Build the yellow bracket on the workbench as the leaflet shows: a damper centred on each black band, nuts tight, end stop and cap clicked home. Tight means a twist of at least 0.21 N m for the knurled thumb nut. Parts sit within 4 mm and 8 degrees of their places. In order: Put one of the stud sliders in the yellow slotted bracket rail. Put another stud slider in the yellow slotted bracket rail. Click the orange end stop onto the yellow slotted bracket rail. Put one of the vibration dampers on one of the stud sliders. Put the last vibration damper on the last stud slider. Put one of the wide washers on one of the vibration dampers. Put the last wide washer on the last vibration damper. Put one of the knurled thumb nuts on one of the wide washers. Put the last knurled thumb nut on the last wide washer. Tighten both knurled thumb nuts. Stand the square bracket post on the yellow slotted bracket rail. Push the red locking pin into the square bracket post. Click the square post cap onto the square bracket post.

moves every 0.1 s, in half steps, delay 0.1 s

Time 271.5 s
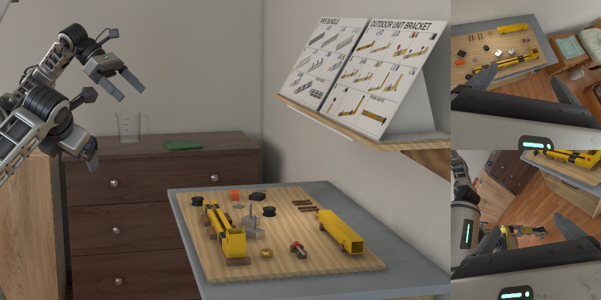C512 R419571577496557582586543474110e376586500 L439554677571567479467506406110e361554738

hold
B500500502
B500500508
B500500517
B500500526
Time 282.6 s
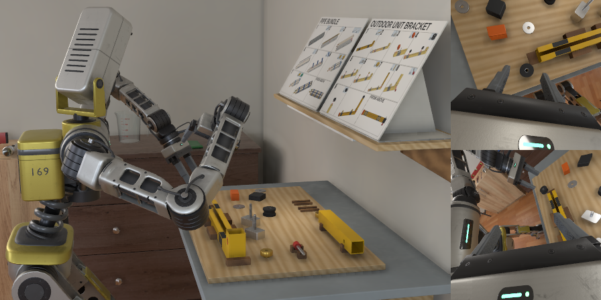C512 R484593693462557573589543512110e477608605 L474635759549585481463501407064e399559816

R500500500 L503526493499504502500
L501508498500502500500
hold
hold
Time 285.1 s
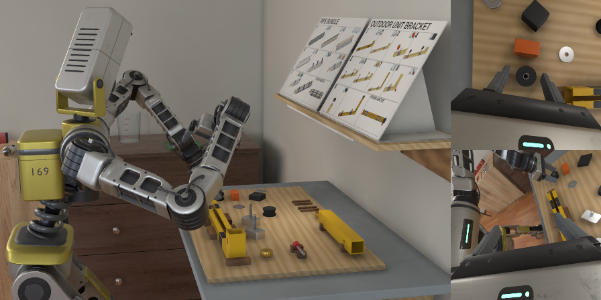C512 R484593693462557573589543513110e477608605 L494650771553585499498500400064e421563812

L499500502500500500460
L500500500500500500460
L500500500500500500490
L500500500500500500490
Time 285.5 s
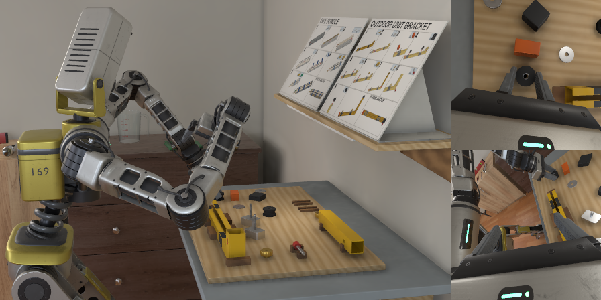C512 R484593693462557573589543513110e477608605 L494650771553585499498500400037e421563812

L500500500500500500490
L500500500500500500490
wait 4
L495482502500498500500
L488470508
L469480519500494500500
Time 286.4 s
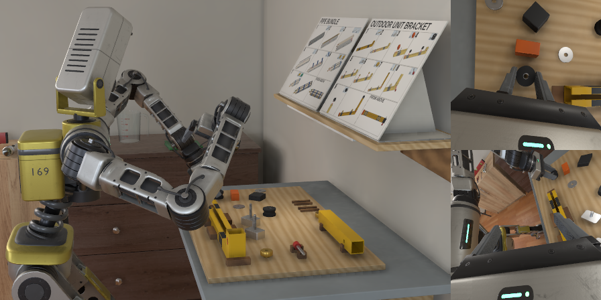C512 R484593693462557573589543513110e477608605 L494648772553585499499500400036e420562812

L456500529500490500500
L465516524500490500500
L483524514500494500519
L493520506
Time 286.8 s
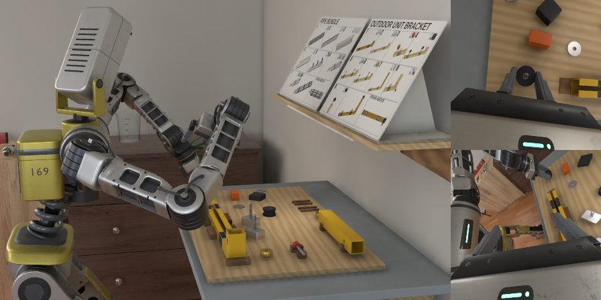C512 R484593693462557573589543513110e477608605 L487648777553585502505500400037e411565816

L497508501
hold
hold
hold
R515516505496502494492 L496478500e488486497
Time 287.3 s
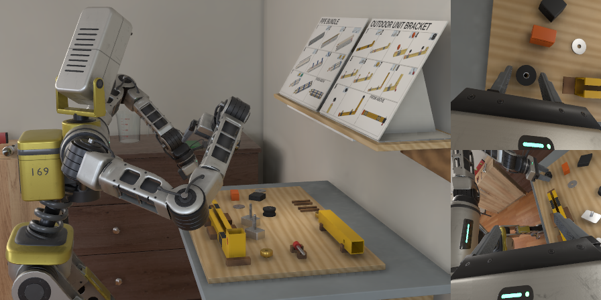C512 R484593693462557573589543513110e477608605 L486650777553585503505500400055e411566817

R530536511492506488478 L492454503e470478498
R544554515489508482500 L489440519e447486505
R555566520486510478484 L485438537e430502510
R560572523484510477500 L485448557
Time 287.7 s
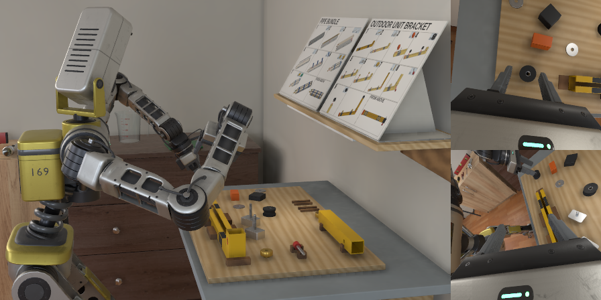C512 R491602695472565570594535506074e477609606 L484640780553585503505500400055e404564817

R563574522485510476485 L487460569
R563574522486512474500 L488474560
R563574520485512476487 L492482542
R562570519485510476500 L496490523
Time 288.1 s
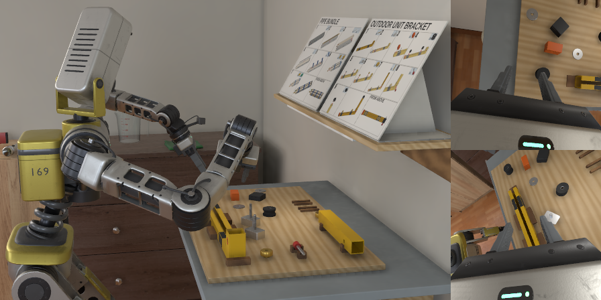C512 R505618700490576564598517495045e479610610 L481632792553585502505499400055e388573820

R555564518486510478494
R542550514490508482500
R529534509492506488500
R515516505
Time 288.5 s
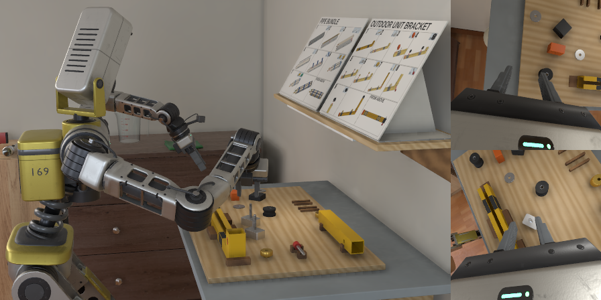C512 R516631704505582557599502488038e480612614 L481632794553585502505500400055e386575820

hold
R500500500
hold
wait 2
R500516504
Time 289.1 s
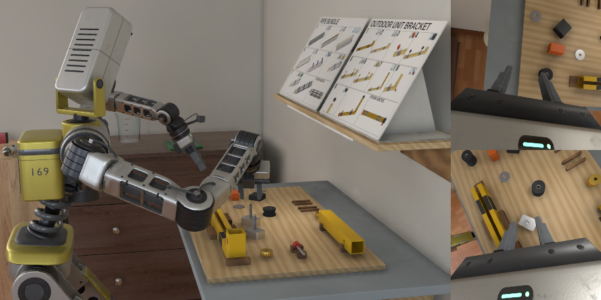C512 R517632704507583556599500487038e480612615 L481632794553585503505500400055e386575820

R500532509
R501542513501500498500
R501544513
R501540513
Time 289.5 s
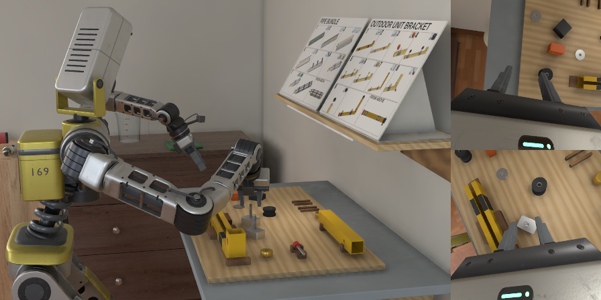C512 R517639706507583556599500488038e479615616 L481632794553585503505500400055e386575820

R500530509
R500518504
hold
hold
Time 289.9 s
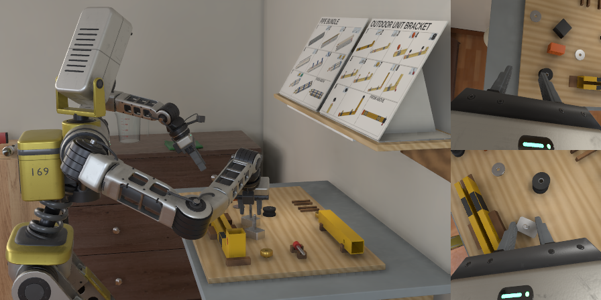C512 R517645708507583556599500487038e478618617 L481632794553585503505500400055e386575820

R500500500498500499462
hold
R499498502500500500500
hold
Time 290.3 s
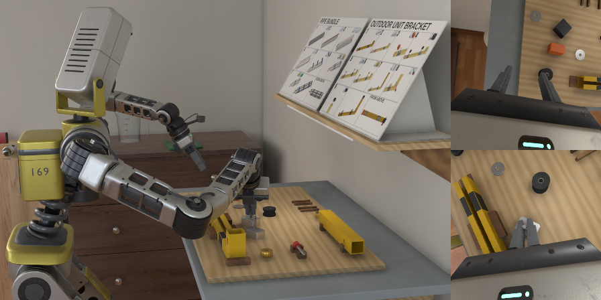C512 R517645708508583555599499487007e478618617 L481632794553585503505500400055e386575820

hold
hold
R498480505500502500500
R492462514500506500500
R477462536500512500500
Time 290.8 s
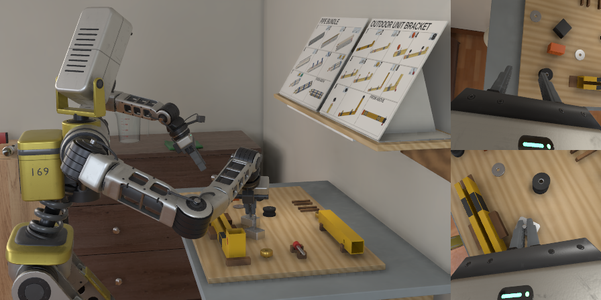C512 R517643708508583555599500487006e479617618 L481632794553585503505500400055e386575820

R463470558500520500500
R456474572500526500500
R452476577500528500500
R451476579500528500500
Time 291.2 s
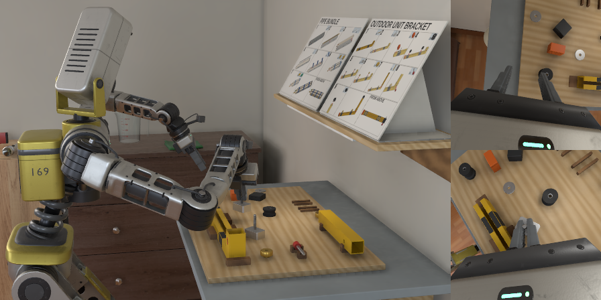C512 R510636720515583553596500473006e482615625 L481632794553585503505500400055e386575820

R451476579500526500500
R452474577502526501500
R452478577502528501500
R452496577500530500500
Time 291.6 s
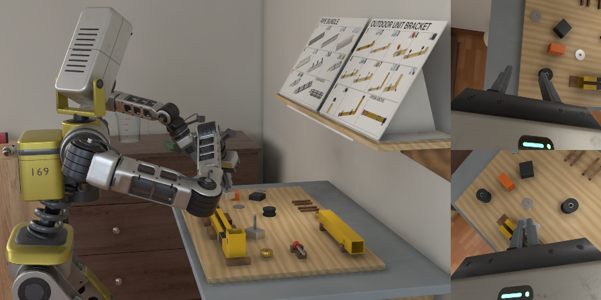C512 R499631737526583550589500455006e484612643 L481632794553585503505500400055e386575820

R454514573501530498500
R458536564500528500500
R465552552502524501500
R479552532502516501500
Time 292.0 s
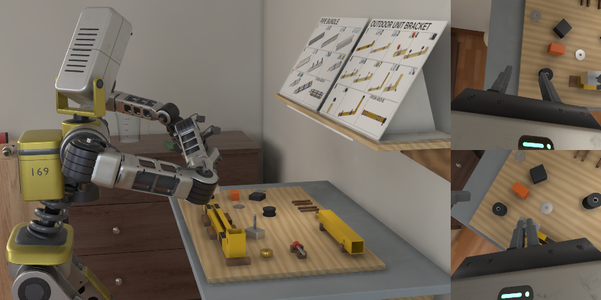C512 R489633753536583542577499436006e480611662 L481632794553585503505500400055e386574820

R491540516500508500500
R498522505
hold
hold
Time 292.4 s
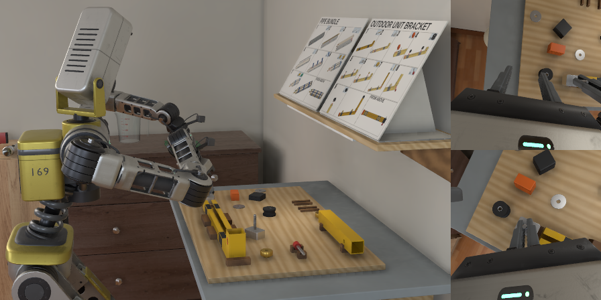C512 R487642757539583540572500430006e477614667 L481632794553585503505500400055e386574820

hold
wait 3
R500504491e500512491
R499510482502500501500
R500508485
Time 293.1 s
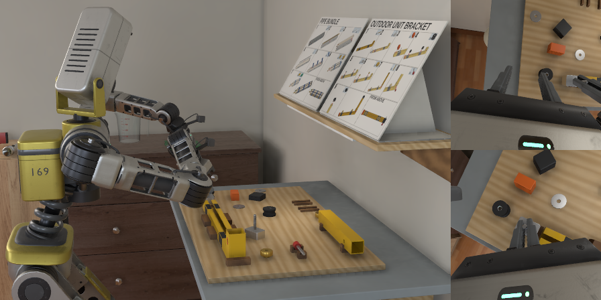C512 R486643757539583540572500430006e477615666 L481632794553585502505500400055e386575820

R501502492
R501500494
R500500491
R500498489
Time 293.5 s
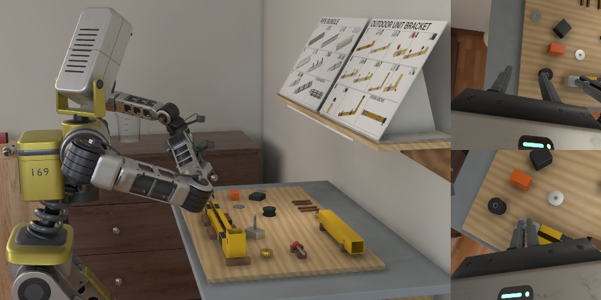C512 R487644754539583540572500430006e477617663 L481632794553585503505500400055e386575820

R502498490
hold
L500500500
hold
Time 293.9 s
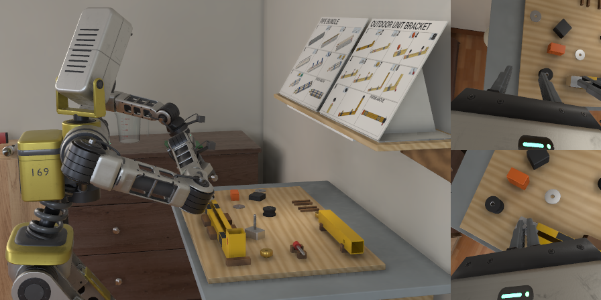C512 R487644752538583541572501430006e478617662 L481632794553585503505500400055e386575820

hold
R502498486
R507498461
R510498434
R515498414
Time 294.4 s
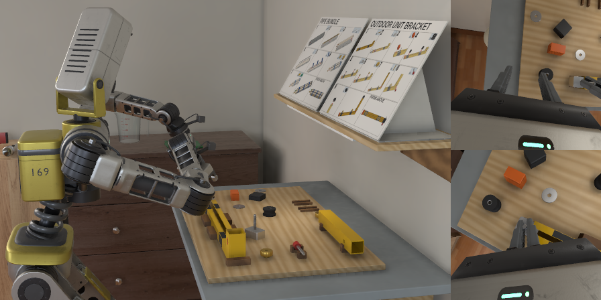C512 R487644749539583541572501430006e479618658 L481632794553585503505500400055e386575820

R514496405
R516496402
R518498403
R516498402500500500500
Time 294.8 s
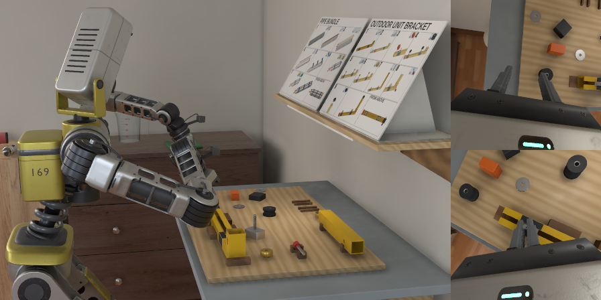C512 R491644729539583540572501430006e481620639 L481632794553585502505500400055e386575820

R515498404
R517498404
R518498403499500502500
R516498402
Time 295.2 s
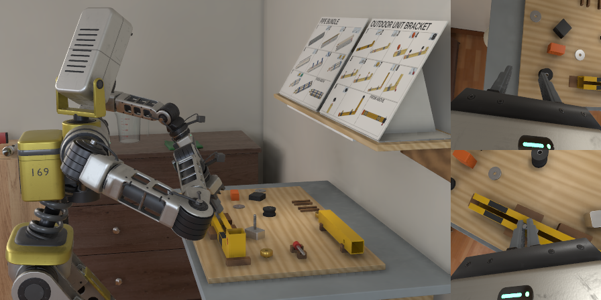C512 R494644708539583541572501430006e478620617 L481632794553585502505500400055e386575820

R515498404
R517498404502500501500
R517498404
R517498404
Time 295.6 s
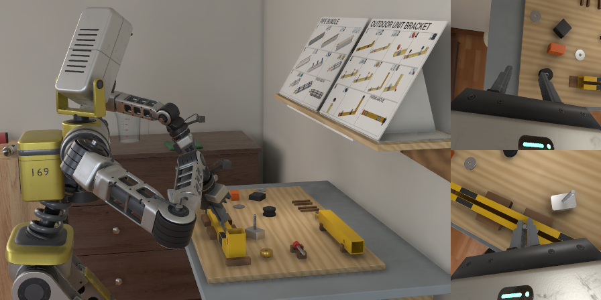C512 R498644687538583541572501431006e468616595 L481632794553585502505500400055e386575820

R514498416
R510498434
R507500459
R504500482
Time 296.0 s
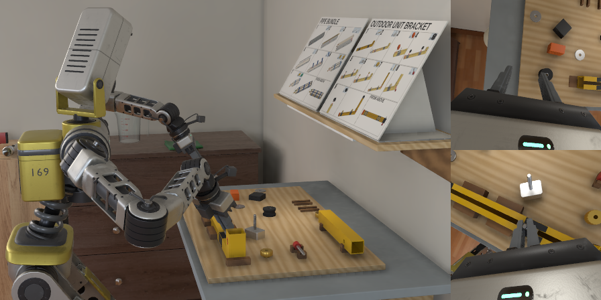C512 R501644669538583541572501431006e455609580 L481632794553585502505500400055e386575820

R502502496
hold
hold
hold
R502502501500500500517
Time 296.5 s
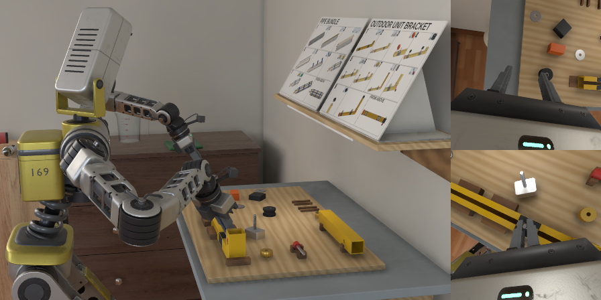C512 R501644667538583541572501431006e453608578 L481632794553585503505500400055e386575820

hold
hold
hold
R496488498
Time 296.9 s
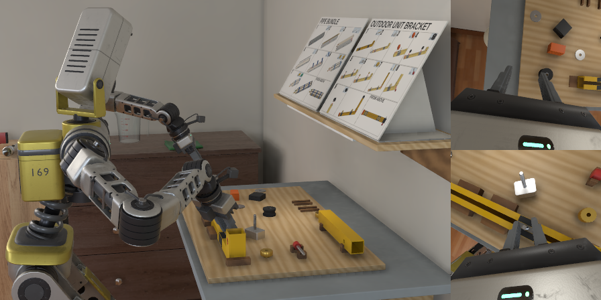C512 R502644667538583541572501431023e453608578 L481632794553585503505500400055e386575820

R494466495
R507450503500494500505
R530450520499484502500
R551462538497476501506
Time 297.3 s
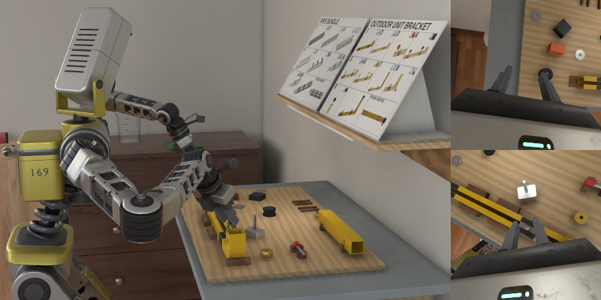C512 R502636667537583542574501433028e454606578 L481632794553585503505500400055e386575820

R564482549497470501500
R562496548498472499503
R549498537498478499500
R529498524500486500500
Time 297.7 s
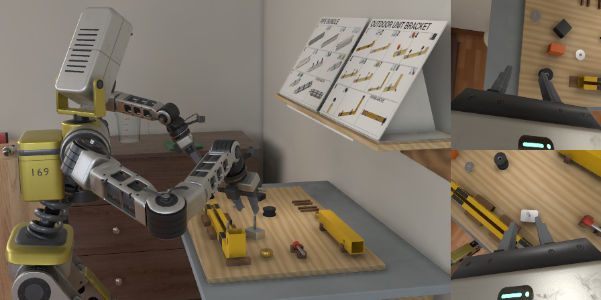C512 R515633677527584547586501449038e466608589 L481632794553585503505500400055e386575820

R513500510
hold
hold
hold
hold
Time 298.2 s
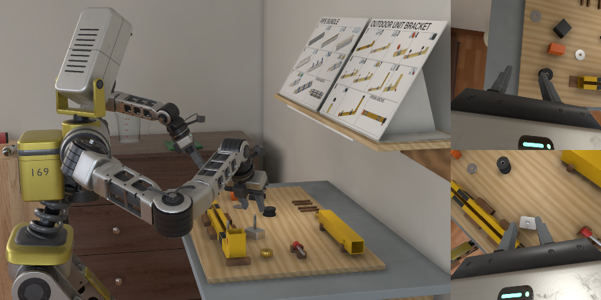C512 R518633679525584548588501453038e469609593 L481632794553585503505500400055e386575820

R501514503
R504532506
R507542510498502499500
R506542511
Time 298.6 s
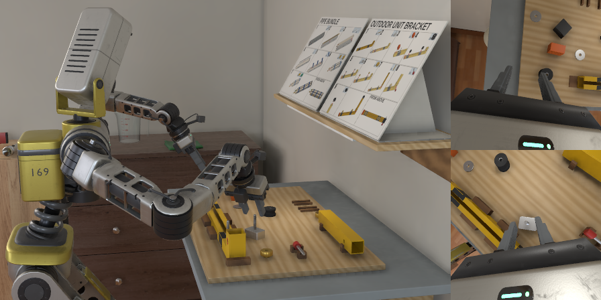C512 R518637680525584548588501453038e469610594 L481632794553585503505500400055e386575820

R505536509
R504530506501500498500
R502518505
hold
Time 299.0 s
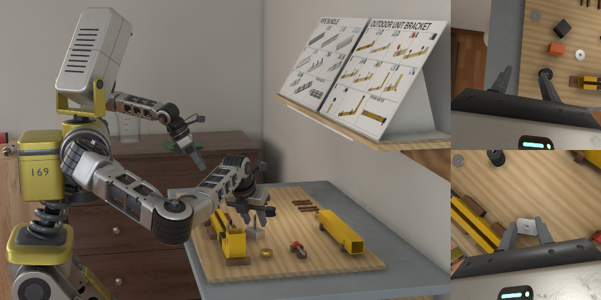C512 R519645682526584548588500452038e469613595 L481632794553585503505500400055e386575820

hold
R501498498500500500462
hold
hold
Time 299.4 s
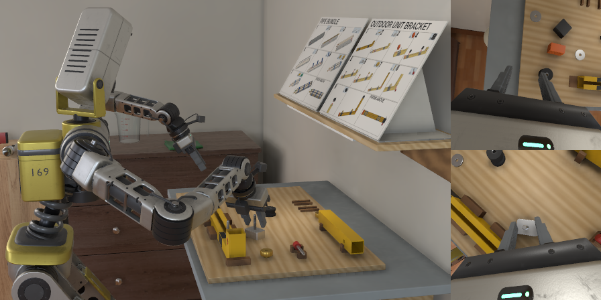C512 R520645682526584548588500452020e469614595 L481632794553585503505500400055e386575820

R500500500
hold
hold
R496480509500502500500
R489462524500504500500
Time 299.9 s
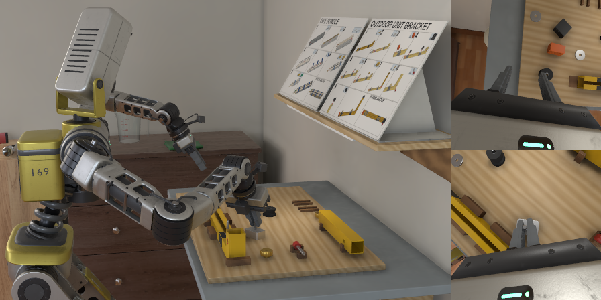C512 R519644682526584548588500452007e469614595 L481632794553585503505500400055e386575820

R477460551500510500500
R465472578500516500500
R460480594500520500500
R458480597500520500500
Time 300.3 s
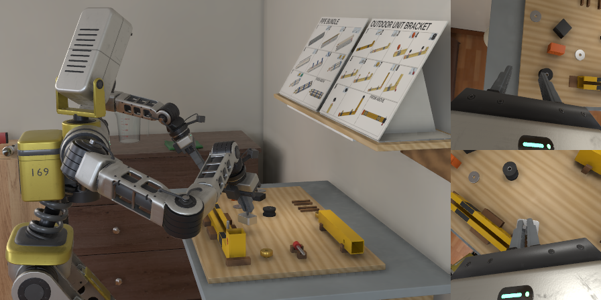C512 R514637695530584545583500444007e474612603 L481632794553585503505500400055e386575820

R456480597500520500500
R457480595501520498500
R459480596501522498500
R456480597500522500500
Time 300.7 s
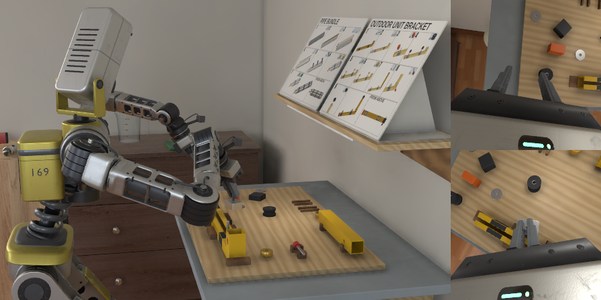C512 R505633716537584540574499432007e482612623 L481632794553585503505500400055e386575820

R456482597502520501500
R456486597502520501500
R457500595500520500500
R458514593500520500500e477486604
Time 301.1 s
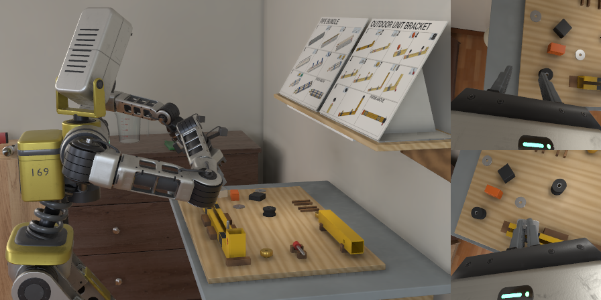C512 R495630737543584533562500421007e484609649 L481632794553585503505500400055e386575820

R459536587500520500500e474480591
R465550577501518498500e471488579
R477550551503512499500
R488544526502506501500
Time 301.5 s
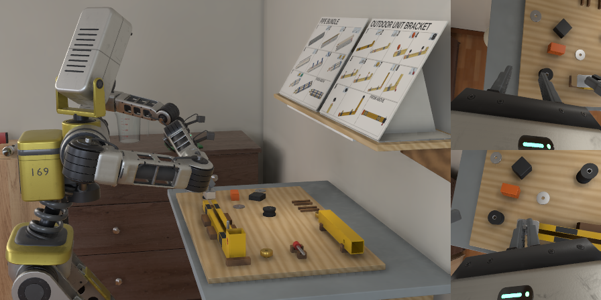C512 R487638755548584527550499413007e478606670 L481632794553585503505500400055e386575820

R497528507
hold
R500500500500500500500
hold
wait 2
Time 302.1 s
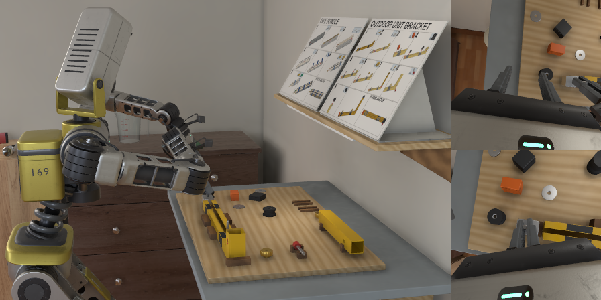C512 R487643757548584526548500412007e476608673 L481632794553585503505500400055e386575820

hold
R500502491
R500504485502502501500
R501504487
R501502492
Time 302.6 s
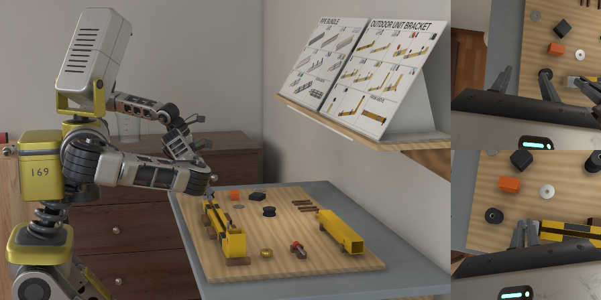C512 R487643755548584526548501412007e477609671 L481632794553585503505500400055e386575820

R501500494
R501500492
R502500490
R502498490
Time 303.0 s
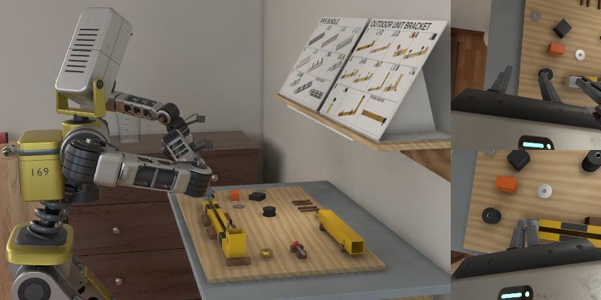C512 R487644753548584526547501412007e477609670 L481632794553585503505500400055e386575820

hold
R501498498
hold
hold
R502498486
